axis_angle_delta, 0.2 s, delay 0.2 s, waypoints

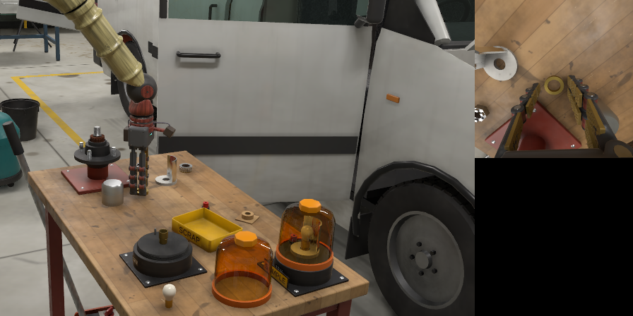R 603 137 28, 1 0 -100, -39 -92 0, 54. Camera 378 -1473 723, 28 89 -35, 96 -27 7

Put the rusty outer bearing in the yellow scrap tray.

position: -2.2 2.0 6.7; rotation: 0.26 -0.05 -0.96 0.1
